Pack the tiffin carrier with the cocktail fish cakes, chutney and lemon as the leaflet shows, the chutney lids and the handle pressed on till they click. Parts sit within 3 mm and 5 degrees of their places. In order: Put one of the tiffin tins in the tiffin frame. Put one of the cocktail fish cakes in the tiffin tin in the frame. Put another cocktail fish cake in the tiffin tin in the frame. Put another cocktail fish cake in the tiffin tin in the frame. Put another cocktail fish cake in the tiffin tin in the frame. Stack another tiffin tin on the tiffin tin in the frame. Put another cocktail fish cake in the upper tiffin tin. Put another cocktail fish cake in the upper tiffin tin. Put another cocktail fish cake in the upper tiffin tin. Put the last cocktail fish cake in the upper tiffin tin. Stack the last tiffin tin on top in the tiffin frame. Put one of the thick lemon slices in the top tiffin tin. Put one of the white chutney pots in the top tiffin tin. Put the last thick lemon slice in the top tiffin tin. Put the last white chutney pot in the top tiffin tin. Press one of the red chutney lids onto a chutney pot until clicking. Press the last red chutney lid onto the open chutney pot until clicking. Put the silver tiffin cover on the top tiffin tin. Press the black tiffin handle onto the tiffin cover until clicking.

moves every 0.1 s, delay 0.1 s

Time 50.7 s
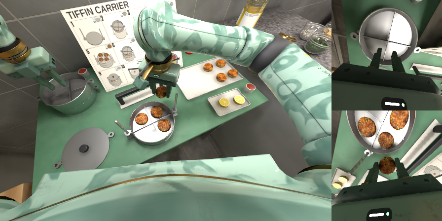C563 R494588307501600500404501529045e564547311 L398584316500600500590500544029e366527251

R482505452e474499500
R484507452e473500498
R486509454e474503497
R490511464
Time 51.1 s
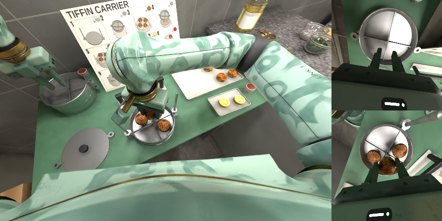C563 R486590286501600500404501529045e552547310 L398584316500600500590500544029e366527250

R494512476
R498508488
hold
R500500499
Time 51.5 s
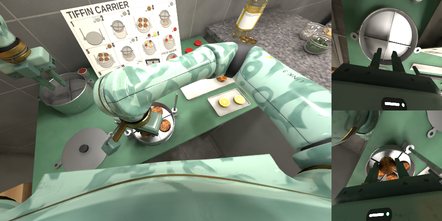C563 R483595274501600499404501529045e545549309 L398584316500600500590500544029e366527251

hold
hold
hold
R500509500
R500519501
